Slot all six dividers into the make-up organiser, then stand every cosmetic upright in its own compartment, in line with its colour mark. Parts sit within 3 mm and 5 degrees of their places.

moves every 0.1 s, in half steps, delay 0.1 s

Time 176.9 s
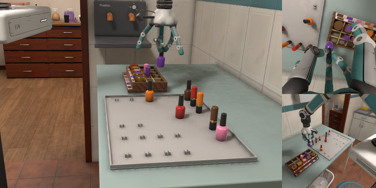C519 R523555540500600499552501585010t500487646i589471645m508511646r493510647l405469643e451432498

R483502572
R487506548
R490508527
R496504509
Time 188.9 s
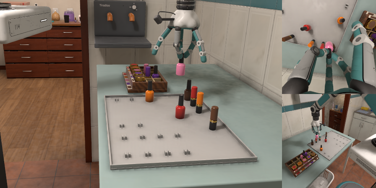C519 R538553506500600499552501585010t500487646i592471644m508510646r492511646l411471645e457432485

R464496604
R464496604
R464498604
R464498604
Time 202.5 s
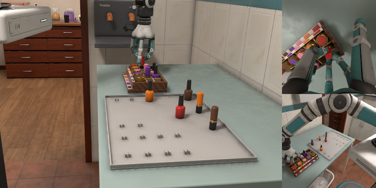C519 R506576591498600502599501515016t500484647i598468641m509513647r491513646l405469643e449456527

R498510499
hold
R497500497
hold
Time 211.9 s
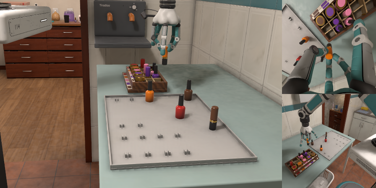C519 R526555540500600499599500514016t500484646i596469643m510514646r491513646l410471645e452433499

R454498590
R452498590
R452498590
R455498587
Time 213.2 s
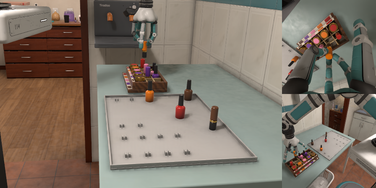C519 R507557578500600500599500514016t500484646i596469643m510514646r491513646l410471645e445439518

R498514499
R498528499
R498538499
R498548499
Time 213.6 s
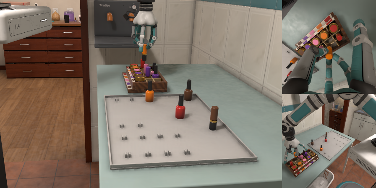C519 R507562578500600500599500514016t500484646i596469643m510514646r491513646l410471645e446441518

R498552499
R498552499
R498546499
R497538497
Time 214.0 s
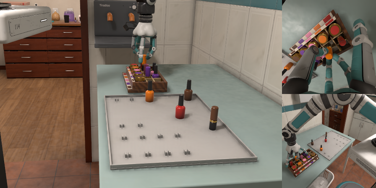C519 R507573578500600500599500514016t500484646i596469643m510514646r491513646l410471645e449447521

R497530497
R498518499
R498510499
hold
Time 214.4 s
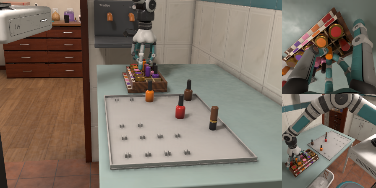C519 R507579578500600500599500514016t500484646i596469643m510514646r491513646l410471645e450452523

R497500497
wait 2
Rt500505498m497496498r503496498
Rt500501500m500499500r500499500
Rt500499500m500501500r500501500
Rm500501500r499501500
Rt500499499m500501499
Rm501501500r499501500
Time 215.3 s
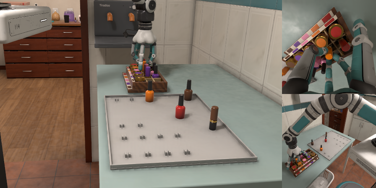C519 R507580578500600500599500514019t500483647i596469643m510515647r490514647l410471645e450452523

Rt500496500m503503500r498503500
Rt500496500
Ri505498497r498503500l493498497
Ri509497493l487496492
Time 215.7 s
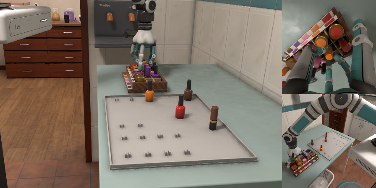C519 R507580578500600500599500514025t500479646i596469643m512517646r488516647l410471645e450452523

R500492498l487496492
R498482499i510497491l488496492
R499464494500498500500i511496490l489496491
R497442488500496500500t500499501l492497493
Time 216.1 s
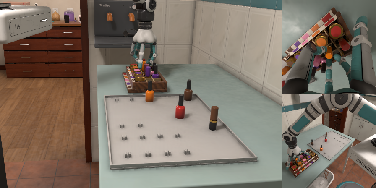C519 R507578578500600500599500514028t500478646i602467639m513518647r487518647l396466637e450451522

R500440465500490500500l494498495
R503460429500480500500i506498495
R506482406500472500500
R506492400500468500500i503499498
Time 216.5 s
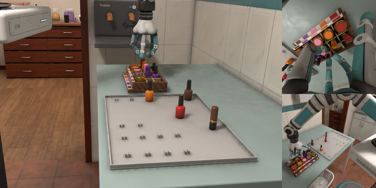C519 R508568567500600500597500525029t500477647i609464633m513518647r487518647l387463629e448439514

R503496404500466500500i504499497
R502498409500466500500
R503498413498466500500
R505498412498466500500
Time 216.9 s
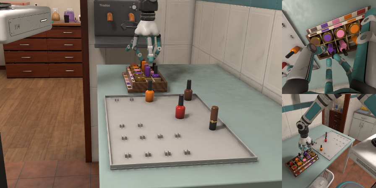C519 R509567550500600501589499546029t500477647i613463629m513518647r487518647l387463629e449434506

R505498412500464500500
R503498411500464500500
R504498408498466500500
R505500404498466500500
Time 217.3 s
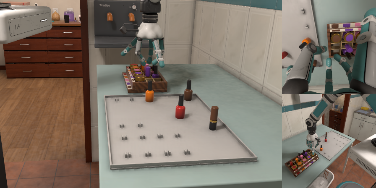C519 R511567531500600501573500568029t500477647i612464630m513518647r487518647l387463629e450430497

R504502408500470500500
R503506421500476500500
R502508442500484498500
R500510465498490499500
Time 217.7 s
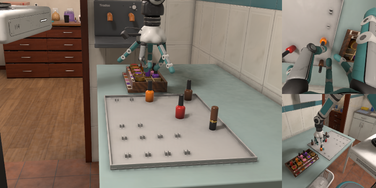C519 R512568511499600501556500583029t500477647i612464630m513518647r487518647l387463629e451427488

R498508482498496500500
hold
hold
hold
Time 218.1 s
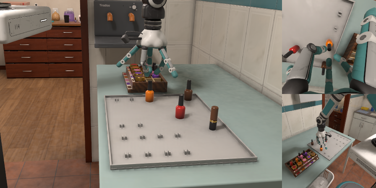C519 R512570507499600500552500585029t500477647i612464630m513518647r487518647l387463629e452428487

R498504499t500503500m499499500r501499500
R498512500t500503499i500500499m499498499r501498499
R500524500t500506497i499500501m497496498r503496498l502501502
R498532500500500498500t500501500i501500499m499500500r501500500l500500499
R498532499t500503499i502500498m498498499r502498499l501500500
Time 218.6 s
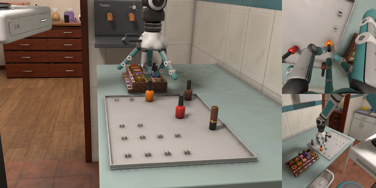C519 R513573507499600500552500585024t500481646i610464632m512516646r488516646l388463630e454430487

R498526499t500506498i499500501m497496498r503496498l504501504
R498518499t500498501i503499497m501500501r499500501l498500499
R498510499
R498504499
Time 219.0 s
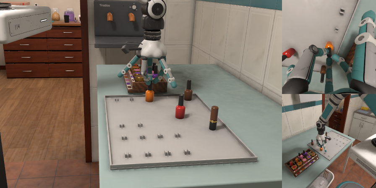C519 R513580507500600500553500585017t500485645i609464632m510514645r490514645l389464631e457433489

hold
Rr500501500
hold
Rt500502500i502499498m499499500r501499500
Rt500505500m497496500r503496500
Rt500505500
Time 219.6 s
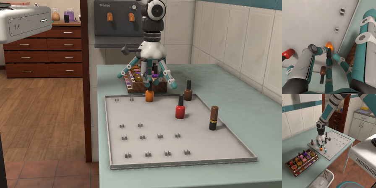C519 R513580507500600500552500585022t500481647i611464631m512515647r489516647l387464629e457434489

Rt500505500m497496500r503496500
Rt500505500m497496500r503496500
Rt500505500m497496500r503496500
Rt500502499m499499499r501499499
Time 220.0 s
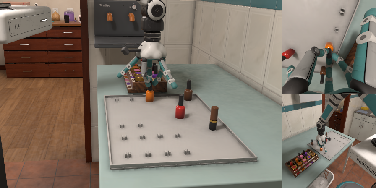C519 R513580507500600500552500585013t500486648i612463630m509512647r492511647l387464629e457434489

Rt500506496i499500500m497496497r503496497l502500501
Rt500510493i497501503m494493494r505493494l505501504
Rt500512493i494502505m493491494r506492494l506501505
R498496499t500511494i494502505l506502505
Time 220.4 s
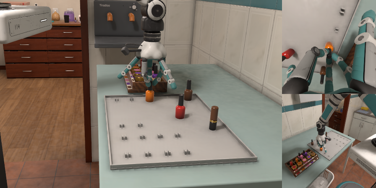C519 R513580507500600500552500585011t500487646i609464633m508511647r492511646l390464632e457434489

R498486499i494502505l506502505
R498472499t500510494i494502505l506502505
R499450502l506502504
R498432511l506502504
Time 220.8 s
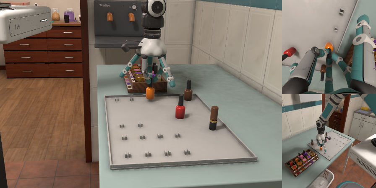C519 R513577507500600500552500585010t500487646i602467639m508511647r492511646l397466637e456432488

R499420531l506502504
R500420551l507502504
R501432572
R502450586
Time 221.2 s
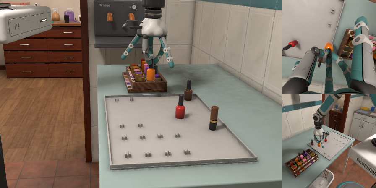C519 R513560516501600500553500585010t500487646i600467640m508511647r492511646l405469642e448425489

R504466594l504501502
R503478596
R503488598
R504492600502500500500
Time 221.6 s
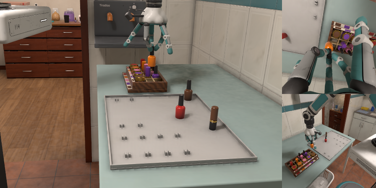C519 R514554537500600499553501585010t500487646i600467640m508511647r492511646l409470644e445426496

R504496600l502501501
R502498600
R502498600
R503498596
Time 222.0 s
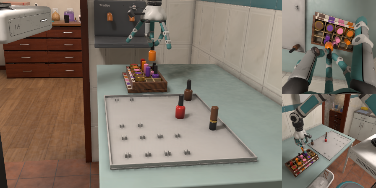C519 R515553560500600499553500585010t500487646i600467640m508511647r492511646l411471645e447433507

R502500584
R502504567
R501506545
R499506523
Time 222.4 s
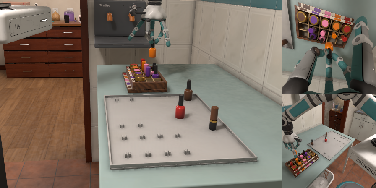C519 R516554577500600499553501585010t500487646i600467640m508511647r492511646l411471645e449442516

R498502509
hold
hold
hold
R497504497
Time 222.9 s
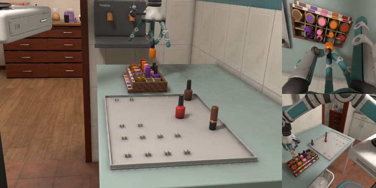C519 R516555579500600500553500585010t500487646i600467640m508511647r492511646l411471645e449445518

R497514497502500500500
R498528499502500501500
R498538499502500501500
R497548497
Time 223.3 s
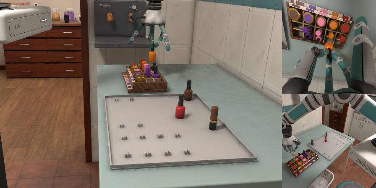C519 R516560579500600501553499585010t500487646i600467640m508511647r492511646l411471645e450446519

R497550497
R497550497
R498546499
R498538499
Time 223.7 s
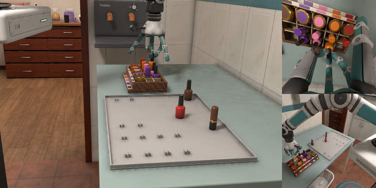C519 R516572579499600501553499585010t500487646i600467640m508511647r492511646l411471645e452452521

R498530499
R498518499
R497510497
hold
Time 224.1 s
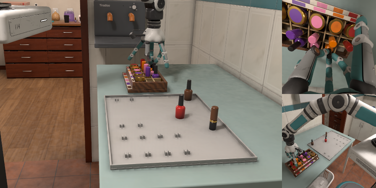C519 R516578579500600501553499585010t500487646i600467640m508511647r492511646l411471645e454457522

hold
R498500499
hold
Rt500507496m495493495r504494496
Rt500503499m498498499r501498499
Rt500499500m500501500r500501500
Rr500501500
Rm501501500r500501500
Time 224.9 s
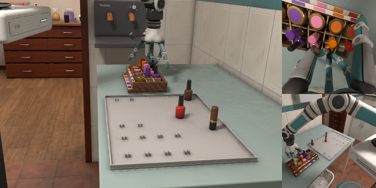C519 R516578579500600501553499585013t500486647i600467640m509512647r492512646l411471645e454457522

Rt500499500r499501500
Rt500497500m502502500r498502500
Rt500496500m502503500r497503500
Ri502500499r498502500l497499499
Ri507498495l487496492
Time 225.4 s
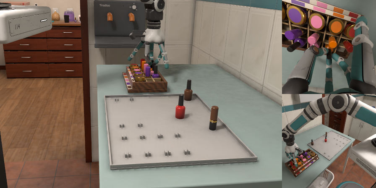C519 R516578579500600501553499585018t500483647i600467640m510514647r490514646l411471645e454457522

Rl484495489
R498486499i504499497l484495489
R499472496i504499497l489497492
R500450492i504499497l493498495
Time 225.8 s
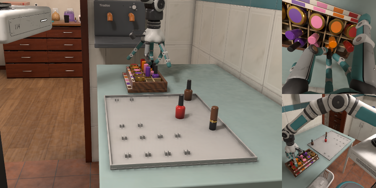C519 R516577579500600501553499585021t500481647i605466636m511515647r489515646l396466636e454456522

R503436481500502500500i504499496r500501500l495498496
R512446448500506500500i504499496
R525466416500512500500
R531482400500516500500i504498496
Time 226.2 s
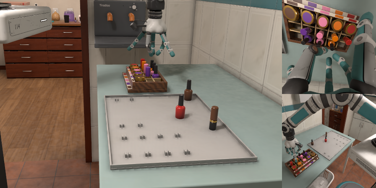C519 R518567574500600501554499584022t500481647i607466635m511515647r489515646l388464630e452448517

R531488398500518500500l499500499
R531492398500518500500
R531494398500518500500
R529496398498520500500
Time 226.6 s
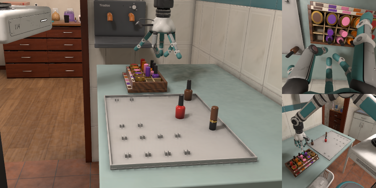C519 R525564552500600502565498576022t500481647i607465634m511515647r489516646l389464631e455441507

R531498398498522500500l498499498
R531498398498522500500
R531498398500522500500
R531496398500522498500l499500499
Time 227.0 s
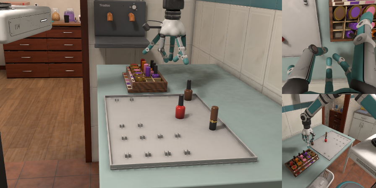C519 R532564530500600501576499565022t500481647i607465634m511515647r489516646l388463630e458439496

R531498398498524499500
R529498398498524500500
R531498398500522500500
R531498398500522500500
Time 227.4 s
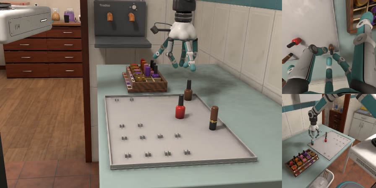C519 R540564508500600501586499551022t500481647i607465634m511515647r489516646l389464630e462438486

R531498398498522500500l498499498
R531498398498522499500
R529500398500520498500
R531500398500520500500
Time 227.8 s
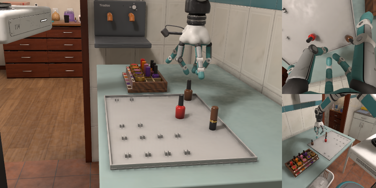C519 R547564486500600501593500536022t500481647i607465634m511515647r489516646l388463630e465440476

R531504398498518500500
R529510400498516499500
R528516405500516498500
R523524418500514500500
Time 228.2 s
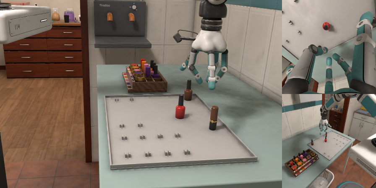C519 R554565464500600500597500522022t500481647i607465634m511515647r489516646l387463629e469445466

R518530438500508500500
R510528465500504498500
R503522485
R499510494
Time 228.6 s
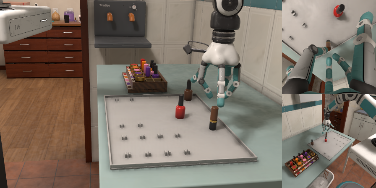C519 R558571451500600501599500515022t500481647i607465634m511515647r489516646l387463629e473453459

R498502499498500500500
hold
hold
hold
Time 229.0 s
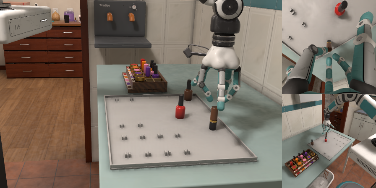C519 R559573450500600500599500515022t500481647i607465634m511515647r489516646l387463629e473454459

hold
R498502499t500496500m502503500r498502500
R498510499t500495500m503504500r497503500
R496520499502502500500
R496526499
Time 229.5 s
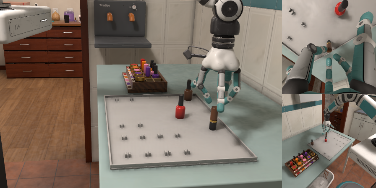C519 R559575450500600500599500515028t500478647i607465634m513518647r487517646l387463629e474455459

R495528497
R498524499
R498516499
R498508499
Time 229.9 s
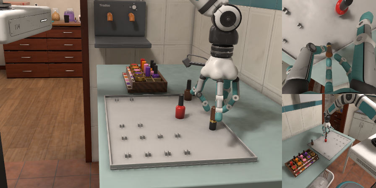C519 R558581450500600501599500514031t500477647i607465634m514519647r486519646l387463629e475458458

R496504499
hold
R498498499
hold
Rt500502500i506498495m498498500r501499500
Rt500505500m497495500r503496500
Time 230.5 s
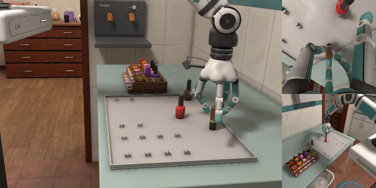C519 R558582450500600501599500514031t500477647i607465634m514519647r486519646l387463629e475459458

Rt500505500m497495500
Rt500505500m496495499r503496500
Rt500505500m496495499r503496500
Rt500505500m496495500r503496500
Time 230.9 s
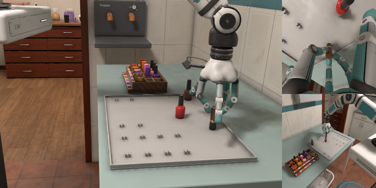C519 R558582450500600501599500514021t500482647i611464631m511515647r489515647l387463629e475459458

Rt500500499m500500499r503496500
Rt500505497i501500499m497496497r502497498l501500501
Rt500509495i498501501m495493495r504495496l503501503
Ri495502505l507503506
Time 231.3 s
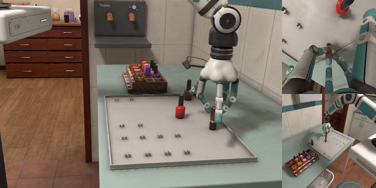C519 R558582450500600501599500514018t500482647i611464631m510514647r491513648l387463629e475459458

R498496499i493502505l508503507
R498486499i494502504m496493496
R496472501i494502504l506502505
R495448505i494502504l506502505
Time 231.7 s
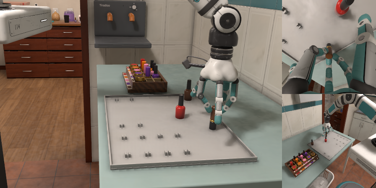C519 R558581450500600501599500514017t500484647i603466637m509513647r491513647l395466636e475458458

R491426513i494502504l506502504
R481418533i493502504l503501502
R470420555
R462434573i495502503l503501502
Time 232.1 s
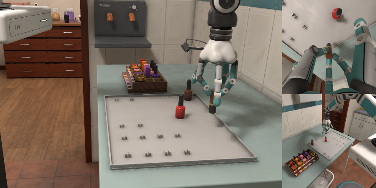C519 R556567454501600501599499514017t500484647i596469642m510513647r491513647l401468641e471448461

R454452583
R452468590i496501502l502501501
R451478594i498501501
R451488594l501500500
